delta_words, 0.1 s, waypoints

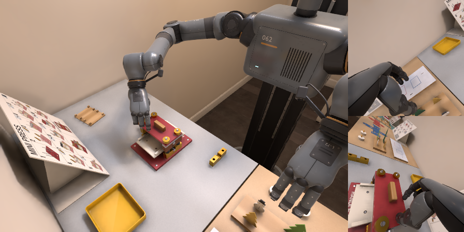R -124 549 557, -1 100 0, 10 1 -100, 21, tips 21 20 124, 26 73 125, 6 44 75, -13 40 66. L 227 410 218, -1 100 0, 71 0 71, 58, tips 17 -10 124, 27 -84 125, 6 -84 124, -16 -85 121. Base. Camera 666, -2 68 73, 100 3 0

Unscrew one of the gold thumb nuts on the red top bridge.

R left 19 up 1 away 13 tipaway 0 open 5t495495500i500500500m500500500r500500499 L left 2 tipright 1 open 1t500500500i500500500m500501500 B500500499
